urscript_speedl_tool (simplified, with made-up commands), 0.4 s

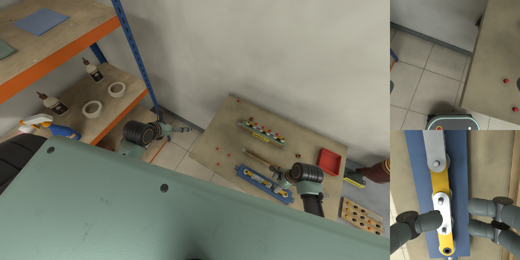R 394 763 103, 0 100 1, 55 -1 84, 22, tips 0 -20 130, 12 19 131, -12 19 131. L -97 591 324, 34 78 53, 93 -20 -30, 126, tips 0 75 145, 12 -74 147, -12 -74 147. Base. Camera 1687, 0 89 46, 100 0 0

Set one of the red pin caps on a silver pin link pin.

right: speedl(in_tool([0.146, 0.132, 0.020, 0.00, 0.00, 0.00]), a=5)
right: rq_move(210)
right: set_thumb([0.000, 0.000, 0.000])
right: set_index([0.000, 0.000, 0.000])
right: set_middle([0.000, 0.000, 0.000])
left: speedl(in_tool([0.001, -0.001, 0.001, 0.00, 0.00, 0.00]), a=5)
left: rq_move(0)
left: set_thumb([0.000, 0.000, 0.000])
left: set_index([0.000, 0.000, 0.000])
left: set_middle([0.000, 0.000, 0.000])
set_base([0.000, 0.000, 0.000])
